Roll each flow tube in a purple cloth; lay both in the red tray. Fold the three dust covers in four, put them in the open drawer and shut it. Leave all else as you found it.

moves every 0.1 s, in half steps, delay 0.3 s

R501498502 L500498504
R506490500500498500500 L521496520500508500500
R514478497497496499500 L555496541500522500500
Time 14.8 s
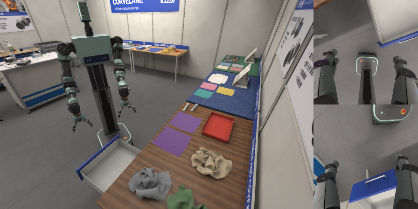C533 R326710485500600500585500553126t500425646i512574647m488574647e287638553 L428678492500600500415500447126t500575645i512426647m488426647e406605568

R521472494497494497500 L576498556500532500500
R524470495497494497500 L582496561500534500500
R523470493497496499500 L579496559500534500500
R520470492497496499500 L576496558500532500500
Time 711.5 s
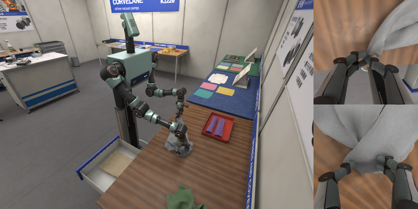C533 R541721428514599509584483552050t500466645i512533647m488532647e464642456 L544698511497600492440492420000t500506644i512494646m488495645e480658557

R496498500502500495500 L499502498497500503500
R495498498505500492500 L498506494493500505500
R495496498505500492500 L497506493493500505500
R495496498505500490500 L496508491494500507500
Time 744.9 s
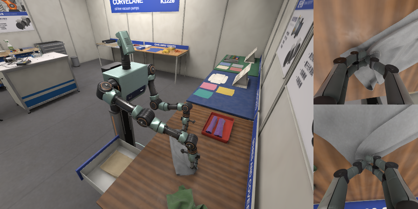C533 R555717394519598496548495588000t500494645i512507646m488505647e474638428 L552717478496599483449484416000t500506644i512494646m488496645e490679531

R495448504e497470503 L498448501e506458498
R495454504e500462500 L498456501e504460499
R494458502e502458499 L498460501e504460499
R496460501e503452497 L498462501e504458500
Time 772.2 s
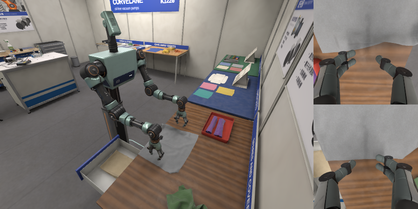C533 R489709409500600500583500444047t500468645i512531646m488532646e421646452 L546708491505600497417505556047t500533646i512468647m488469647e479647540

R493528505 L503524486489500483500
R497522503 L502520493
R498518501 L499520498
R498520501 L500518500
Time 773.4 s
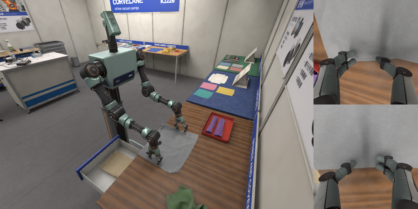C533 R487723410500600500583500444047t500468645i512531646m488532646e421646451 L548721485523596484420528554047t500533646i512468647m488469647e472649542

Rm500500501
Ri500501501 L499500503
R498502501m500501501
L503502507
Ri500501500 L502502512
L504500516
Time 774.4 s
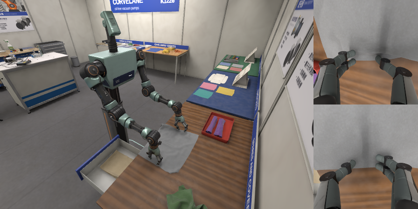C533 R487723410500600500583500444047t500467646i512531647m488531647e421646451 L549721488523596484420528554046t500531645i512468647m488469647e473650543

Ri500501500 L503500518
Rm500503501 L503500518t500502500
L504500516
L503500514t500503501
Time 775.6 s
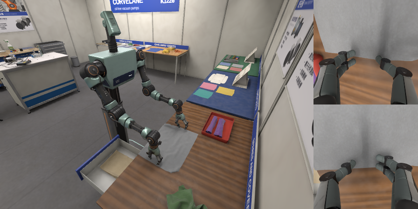C533 R487723410500600500583500444047t500468646i512532647m488531647e421646451 L551721495523596484420527554047t500532645i512468647m488469647e473651549

L500488500
L500482500
L498480501t500499500
L491482499504500505500
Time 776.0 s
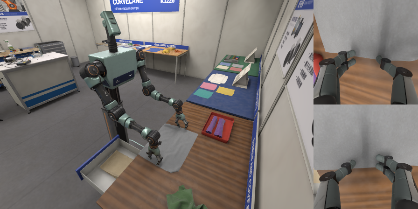C533 R487723410500600500583500444047t500467646i512532647m488531647e421646451 L551720496522596485420527554048t500534646i512468647m488469647e474651550

Rm500503500 L484486498510500513500
L482488498512500519500
Rt500500499 L480488499512500521500
L478488500514500520500
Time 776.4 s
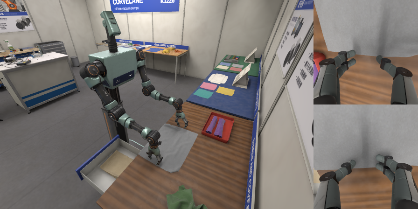C533 R487723410500600500583500444047t500468646i512532647m488532647e421646451 L550717496520597487420524554048t500534646i512468646m488469647e473651549

L477488501514500520500
Rm500502501 L482490498510500513500
hold
L496498501501500502500
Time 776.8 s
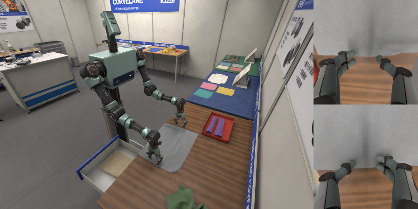C533 R487723410500600500583500444047t500467645i512531646m488532646e421646451 L545715496505600497417506556048t500533646i512468647m488469647e478649545

Rt500500501
hold
hold
L500500500
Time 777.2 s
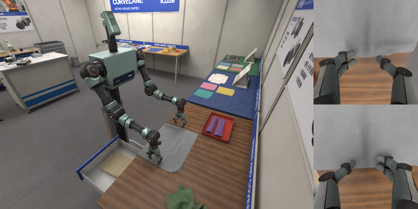C533 R487723410500600500583500444047t500467645i512531646m488532646e421646451 L544714496500600500417500556048t500533646i512468647m488469647e479647542

Rt500499500 L501500497
Rm500501501
hold
hold
L496500501
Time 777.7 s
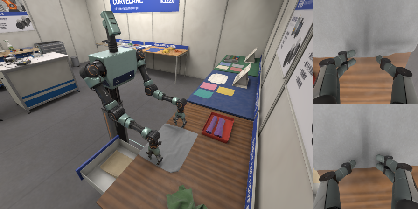C533 R487723410500600500583500444047t500468646i512532646m488532647e421646451 L544714495500600500417500556048t500533646i512468646m488469647e480647542

L493508503500496500500
L489516504500494500500
L487520505500492500500
L487522505500492500500
L487522505500492500500
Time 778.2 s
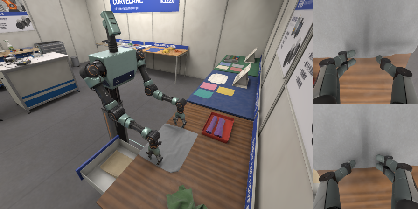C533 R487723410500600500583500444047t500467645i512532647m488531647e421646451 L543716496500600500416500554048t500533646i512468646m488469647e479647542

L489518504500494500500
L493512503500496500500
Rm500502500 L496508501
L498508501
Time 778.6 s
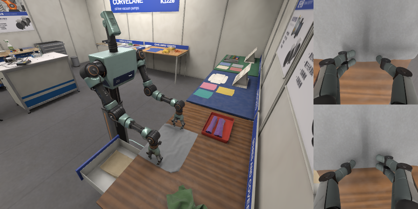C533 R487723410500600500583500444047t500467645i512532647m488531647e421646451 L541721497500600500413500549048t500533646i512468647m488469647e477648543

Rt500500501 L498506501
hold
L498502501t500499499
hold
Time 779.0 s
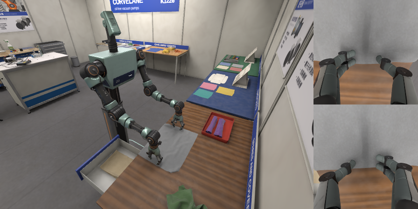C533 R487723410500600500583500444047t500467645i512532647m488532646e421646451 L540723497500600500413500548048t500534646i512468646m488469647e477648543

Rt500499500
Rm500501501 Lt500499500
Rt500506499i500495500m500495500 Lt500495500i500505500m500505500
hold
Ri500495500m500495500
R497504503500500500500t500505500i500495500m500495500 Lt500496500i500505500m500505500
Rt500504500i500495500m500495500 Lt500496500i500505500m500505500
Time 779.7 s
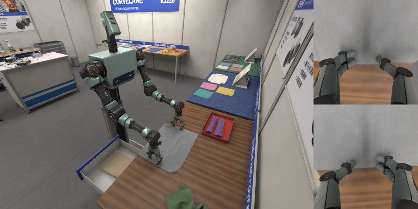C533 R487723410500600500583500444046t500468646i512531647m488532647e421646451 L540723497500600499412500548045t500532645i512469646m488470646e477648543

Rt500504500i500495500m500495500 Lt500496500
Rt500504500i500495500m500495500 Lt500496500i500505500m500505500
Rt500504500i500495500m500495500 Lt500496500i500505500m500505500
Rt500504500i500495500m500496500 Lt500496500
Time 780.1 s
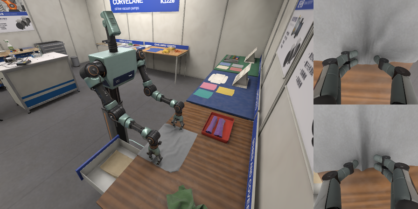C533 R487723410500600500583500444034t500474645i512525647m488526646e421646451 L540723497500600500413500548035t500527645i512475646m488475646e477648543

Rt500504500i500495500m500496500 L498502501499500498500t500496500i500505500m500504500
Rt500504500i500495500m500496500 Lt500496500i500505500m500504500
R496504501499500498500t500504500i500495500m500496500 Lt500496500i500505500m500504500
Rt500504500i500495500m500496500 Lt500496500i500505500m500504500
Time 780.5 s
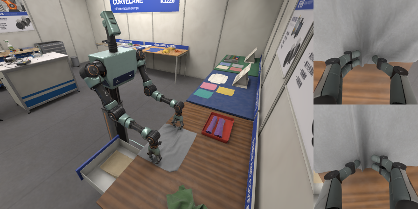C533 R487723410500600500583500444025t500478645i512520647m488521646e421646451 L540723497500600500413500548026t500523645i512480646m488480646e477648543

Rt500504500i500495500m500496500 Lt500496500i500505500m500504500
Rt500504500i500495500m500496500 Lt500496500i500505500m500504500
Rt500504500i500495500m500496500 Lt500496500i500505500m500504500
Ri500495500m500496500 Li500505500m500504501
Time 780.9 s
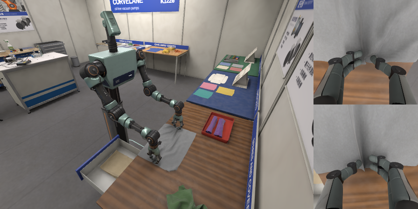C533 R487723410501600499583499444016t500483645i512515647m488516646e420646451 L540723497501600499412501548017t500519645i512485647m488484646e477648543

Rt500504500i500495500m500496500 Lt500496500i500506499m500504500
Rt500499500i500494499m500496500 L499504503i500506500m500505500
Rt500499500i500494499m500496500 Lt500496501i500506500m500506500
Ri500494500m500495500 Lt500496500i500506500
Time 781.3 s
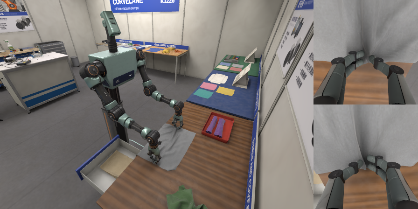C533 R487723410501600499583499444009t500486645i512511647m488512646e420646451 L540723497501600499412501548009t500515645i512490647m488489647e477648543

Ri500495500m500495500 Lt500501500i500507500m500506500
Ri500495500m500495500 Lt500501499i500505499m500507499
Rm500495500 Lt500492497i500506497m500506497
Rm500495500 Lt500481492i500512493m500512493
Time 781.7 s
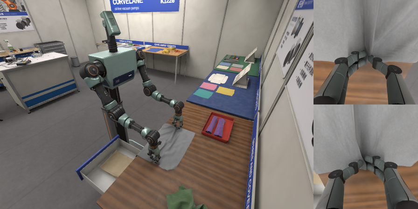C533 R487723410501600499583499444004t500486645i512505647m488508646e420646451 L540723497501600499412501548002t500513646i512495648m488493647e477648543

Rt500509497i500492497m500493497 Lt500473487i500518489m500518490
Rt500519491i500485492m500487492 Lt500472485i500520488m500520489
Rt500527486i500480488m500481488
Rm500483490
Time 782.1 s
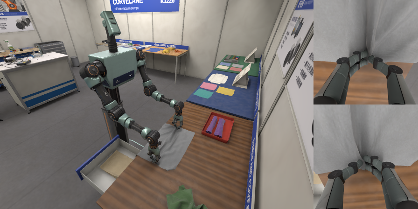C533 R487723410501600499583499444001t500484645i512502647m488503647e421646451 L540723497501600499412501548000t500514646i512497647m488496647e477648543

Rt500524487
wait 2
R498492501 L499492503
R498482501501498502500 L499482503
R500474500 L497474503
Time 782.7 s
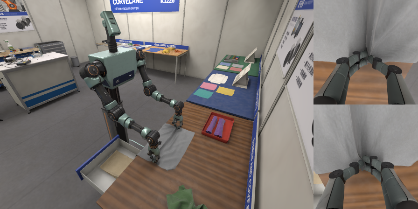C533 R487723410501600499583499444000t500488644i512500646m488501645e420646451 L540723497501600499412501548000t500513645i512497647m488496647e477648543

R501470502500498500500 L497470503
R499470503500498500500 L496470501503500501500
R500470500500498500500 L498470501
R509464496499494498500 L501464502499498498500
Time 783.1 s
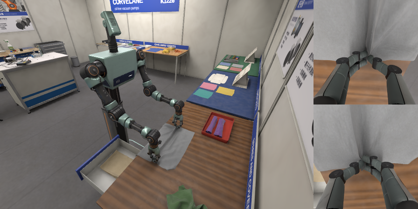C533 R487720410500600500583500445000t500488644i512500646m488500645e420646452 L540720497501600499412501548000t500513645i512497647m488496647e476649544

R519456495498492494500 L498458505497496497500
R521454494495490493500 L496454506496494495500
R521454494495490491500 L497454508496494495500
R521452494495490491500 L496454506496494495500
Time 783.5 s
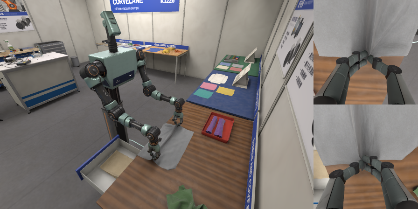C533 R488713410501600500585499447000t500488644i512500646m488500645e420646452 L540713497501600500412501548000t500513645i512496647m488496646e475649544

R521454494497490493500 L496454506499494496500
R522452491496490491500 L498454505499494496500
R525456492495490491500 L498456505496494495500
R536464499495488491500 L499462509494492496500
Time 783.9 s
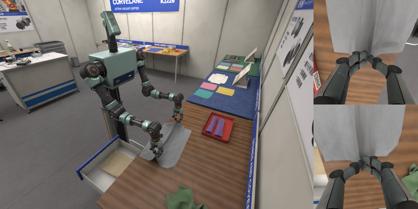C533 R493703408507600496588492454000t500488644i512499646m488501645e422646453 L540703498505600497410506544000t500513645i512496647m488496646e472651546

R545474504492486490500 L499474513492488497500
R552476506491486488500 L499478515492486497500
R552478506492486490500 L501480514492486497500
R552478506491486488500 L501478513492484495500
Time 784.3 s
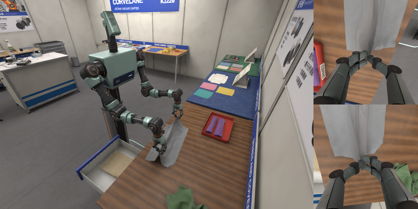C533 R500694406514599494591485461000t500488644i512499646m488501645e425644452 L540694499508600494408510539000t500512645i512496647m488496647e470652547

R551480504491486488500 L501480513492484495500
R551478504491486488500 L501478513492486497500
R550478506492486490500 L501478514492486497500
R550478506494486490500 L501478514492486497500
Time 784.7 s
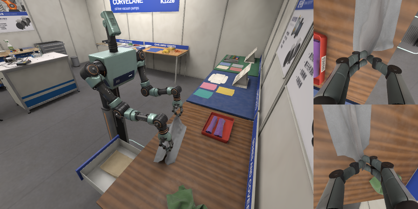C533 R512690407522597490593476473000t500488644i512499646m488501645e430641454 L540689502512599489405515527000t500512645i512496647m488496646e469653551

R552478506493484488500 L501478513492486495500
R551478504491484488500 L499478513492484495500
R548478503492486490500 L498480511492486497500
R551476504491486488500 L501478513492486497500
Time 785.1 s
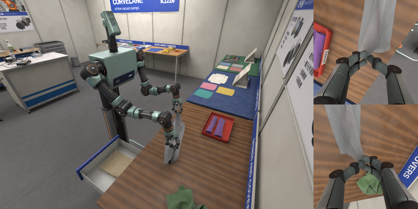C533 R524685408531594487593467485000t500488644i512499646m488501645e436636454 L541685505516597485403519516000t500512645i512496647m488496647e469654556

R552478506491486488500 L501478513492486495500
R550478506493486488500 L499478513492486495500
R549476505493486488500 L499478513492484497500
R548478503492486490500 L501478513492484497500
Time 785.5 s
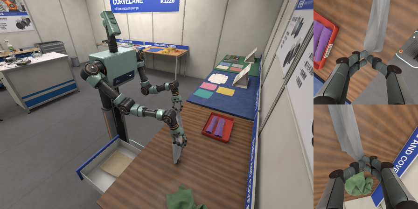C533 R536681409540590485591459498000t500488644i512499646m488501645e441631453 L542680507522596481403523504000t500512645i512496647m488496647e468655561

R546480503492488490500 L500480511492488497500
R527486502495492493500 L498486507495492498500
hold
R496496500
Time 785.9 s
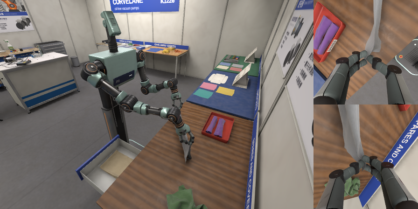C533 R548676410549586485587452510000t500488644i512499646m488501645e446624451 L542676510527594478404526491000t500512645i512496647m488496647e468655565

hold
hold
hold
hold
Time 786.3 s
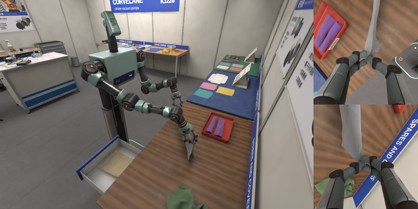C533 R552675410552584485585450514000t500488644i512499646m488501645e448622450 L542674511529593477404526487000t500512645i512496647m488496647e468655567

hold
hold
B501500500
B509498500
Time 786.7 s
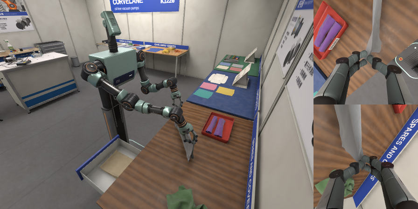C533 R552675410552584485585450514000t500488644i512499646m488501645e448622450 L542674511529593477404526487000t500512645i512496647m488496647e468655567

B523496500
B535494501
B542493501
B543492501
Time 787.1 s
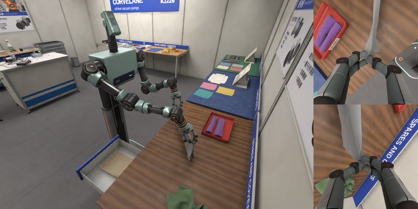C533 R553674409552584485585450514000t500488644i512499646m488501645e449622449 L543674510529593476404526487000t500512645i512496647m488496647e469655566

B534494501
B521496501
hold
hold
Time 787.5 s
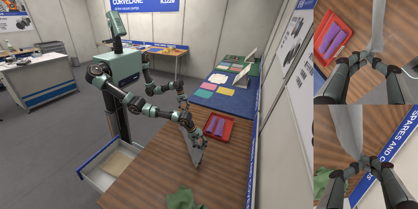C533 R567676397552584485586450514000t500488644i512499646m488501645e462621437 L556675498529593477404526487000t500512645i512496647m488496647e481655554

hold
hold
L508504493500500500500
hold
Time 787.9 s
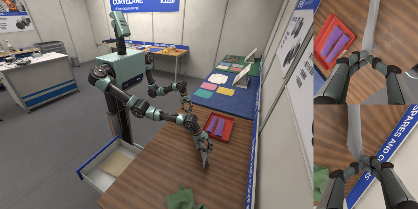C533 R570675394552584485585450514000t500488644i512499646m488501645e465623434 L559674495529593477405526486000t500512645i512496647m488496646e484655551

hold
hold
hold
hold
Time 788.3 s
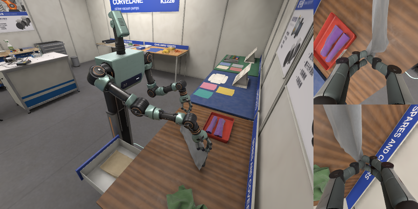C533 R570675394552584485585450514000t500488644i512499646m488501645e466621433 L560675495529593477405526486000t500512645i512496647m488496647e484655551

hold
hold
hold
hold
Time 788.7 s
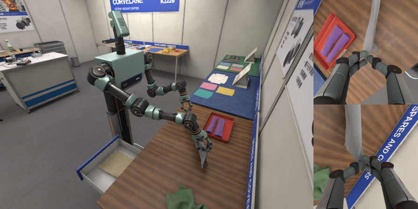C533 R570674394552584485585450515000t500488644i512499646m488501645e466622434 L559674495529593476405527486000t500512645i512496647m488496646e484655551

hold
hold
hold
hold
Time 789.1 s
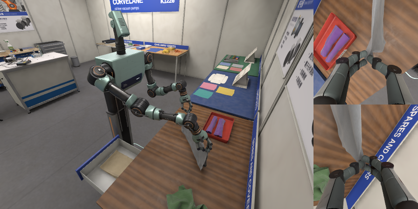C533 R570675394552584485585450514000t500488644i512499646m488501645e466622434 L560675495529593477405527486000t500512645i512496647m488496647e484655551

hold
hold
hold
hold
